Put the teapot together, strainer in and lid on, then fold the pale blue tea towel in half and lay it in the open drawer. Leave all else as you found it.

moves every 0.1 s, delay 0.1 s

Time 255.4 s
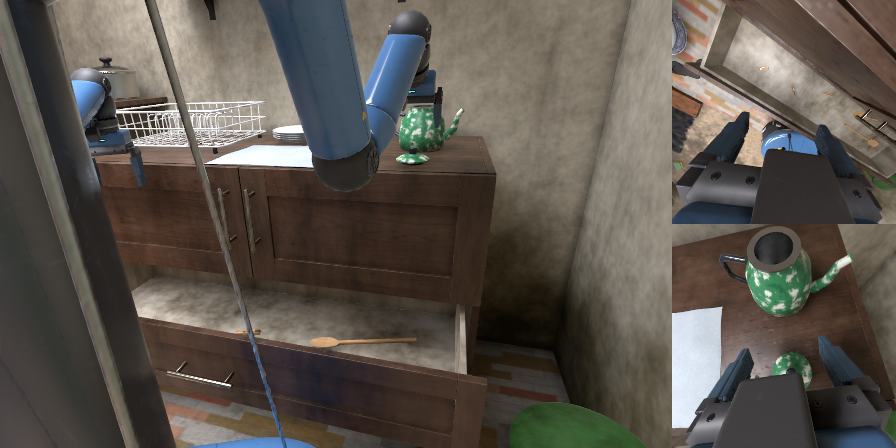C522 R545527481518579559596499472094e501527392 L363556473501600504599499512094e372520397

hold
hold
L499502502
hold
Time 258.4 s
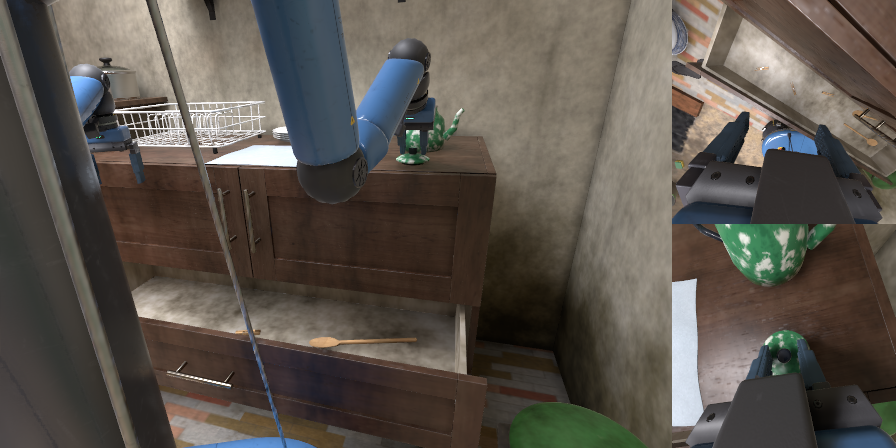C522 R544541473517583553595500470038e497529383 L363555473501600504599499512094e372519397

hold
hold
hold
hold
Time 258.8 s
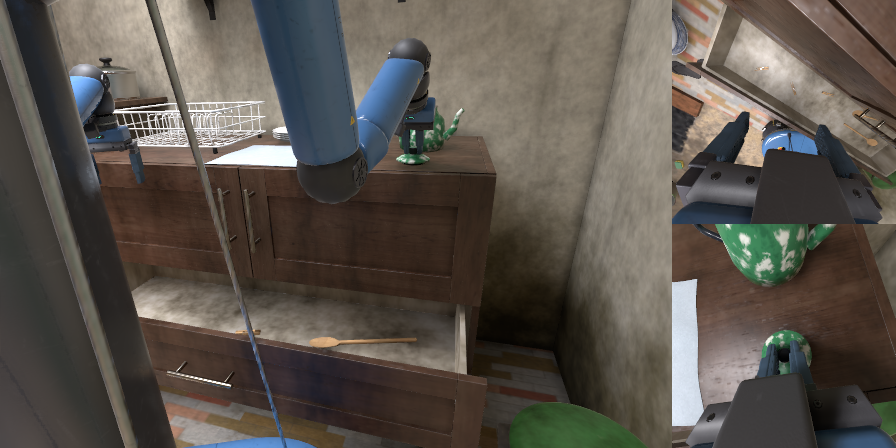C522 R544541473517583553595500469019e497529383 L363555473501600504599499512094e372519397

hold
R499491498
R499478497
R502466508
R505461520
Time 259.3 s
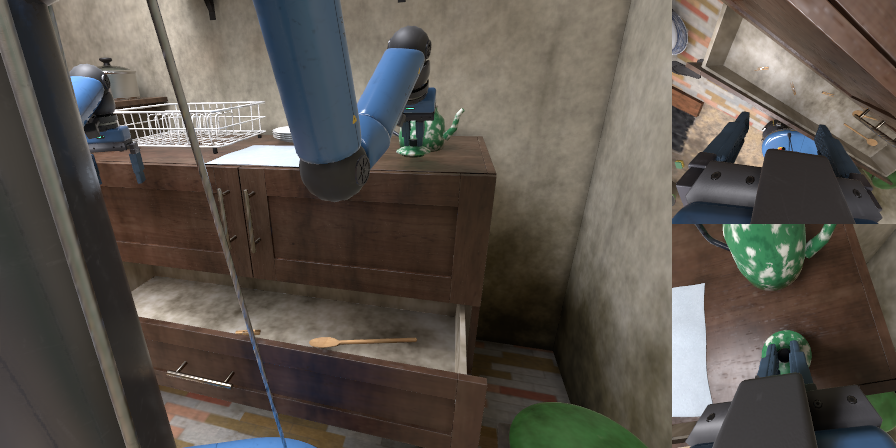C522 R543534473517583553595500469019e497529384 L363555473501600504599499512094e372519397

R508461529
R510463532
R511465535
R511468537
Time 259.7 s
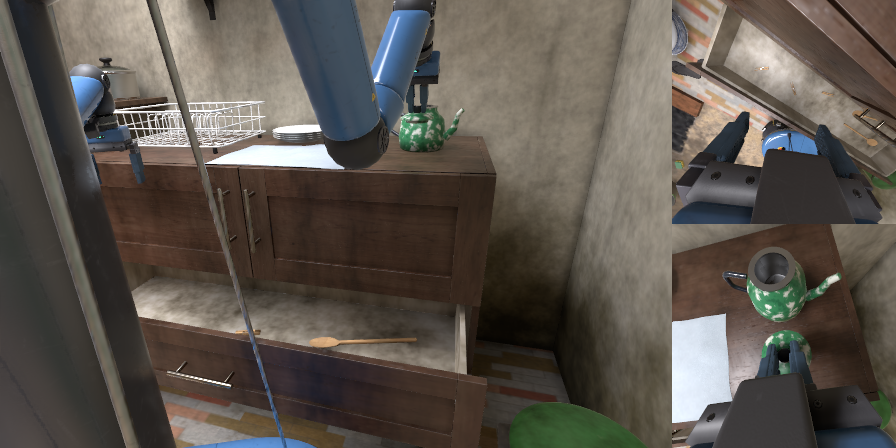C522 R548517485517583553595500470019e506522400 L363555473501600504599499512094e372519397

R511473540
R513480544
R514488546501501500500
R513494545
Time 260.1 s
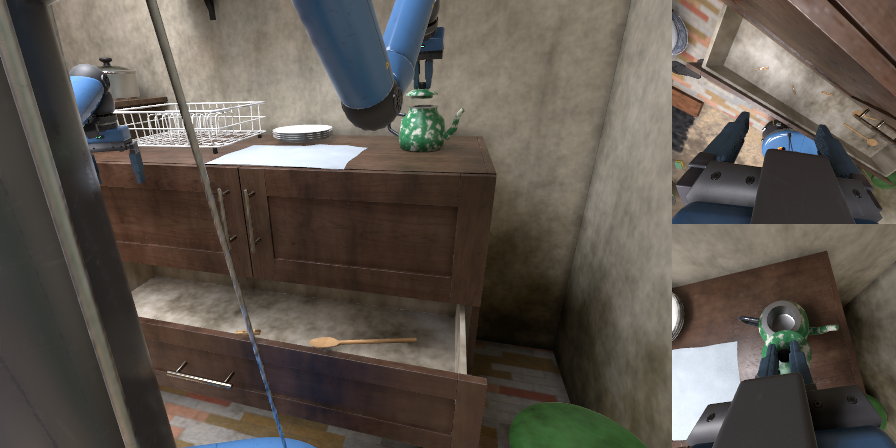C522 R554506503517583553595500469019e514509417 L363555473501600504599499512094e372519397

R511497536
R507499525
R503501513
hold
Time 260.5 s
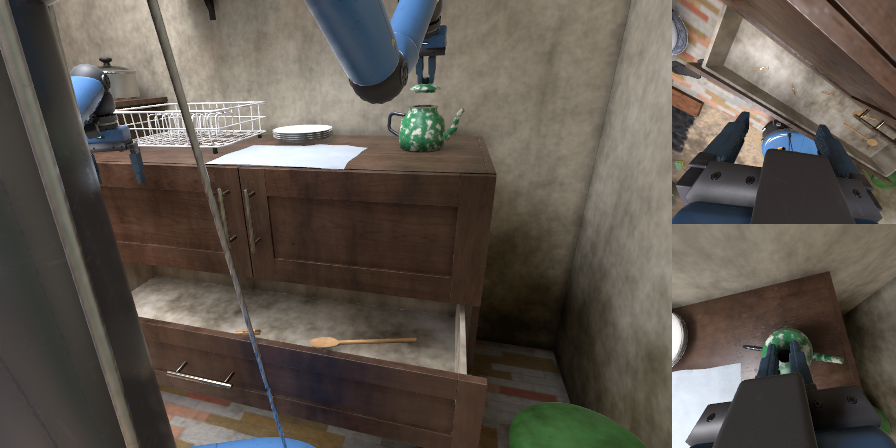C522 R558504516517583553595501469019e517499426 L363555473501600504599499512094e372519397

hold
hold
hold
R499505501
R497509501
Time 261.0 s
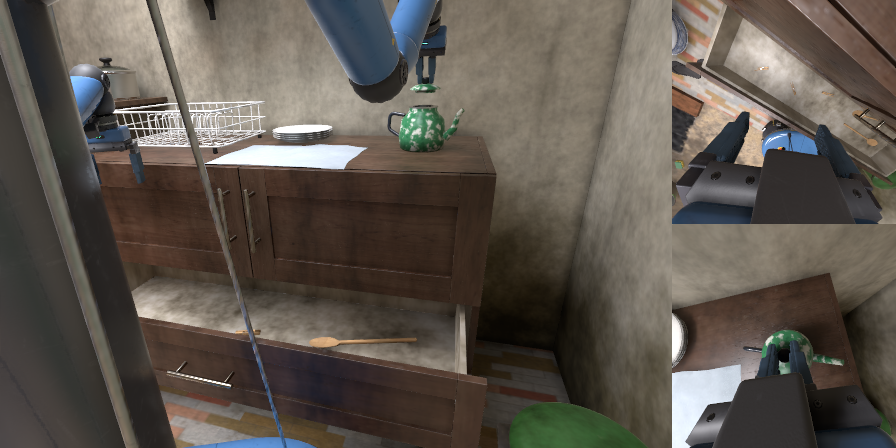C522 R558504516517583554595500469019e517499426 L363555473501600504599499512094e372519397

R498515501
R499519501
R500519501
R500515502
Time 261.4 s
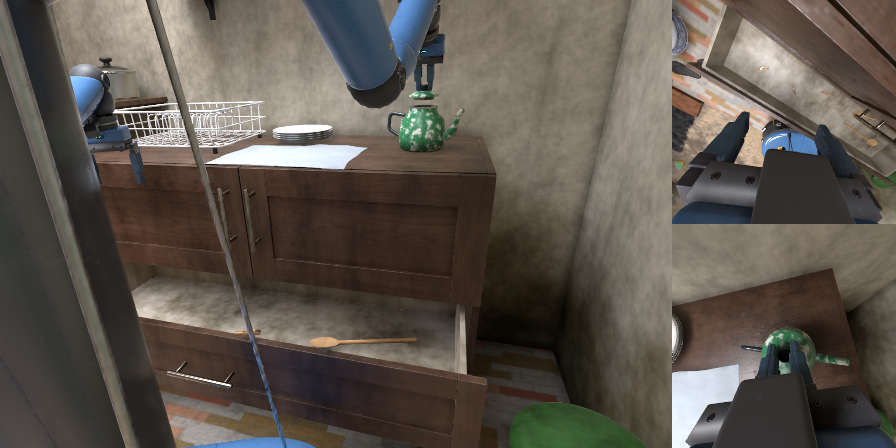C522 R558508516517583554595500469019e516501425 L363555473501600504599499512094e372519397

R500513502
R500512501499500500521
R500508501
hold
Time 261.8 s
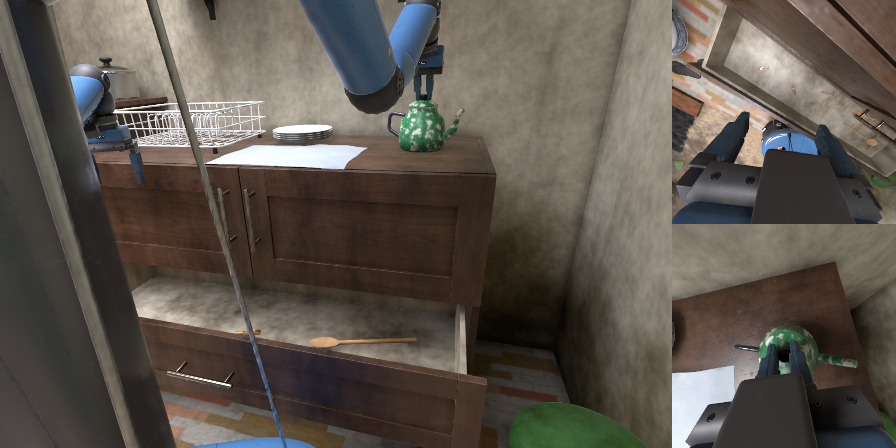C522 R558515516517583553595500469019e515503423 L363555473501600504599499512094e372519397

hold
hold
hold
hold
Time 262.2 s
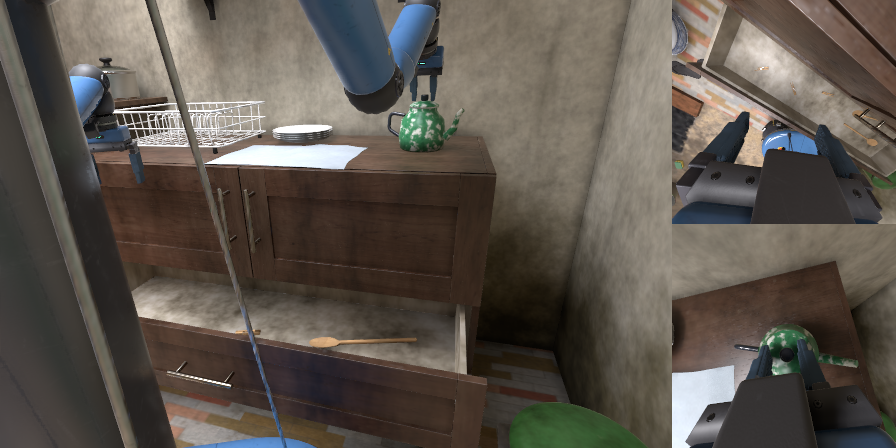C522 R557515516517583553595500469040e515503423 L363555473501600504599499512094e372519397

hold
R501490501
R499478502500500500510 L504501502501500500500
R492478503498500500500 L522497505505503500500
R483486504496500500519 L542492508509506500500
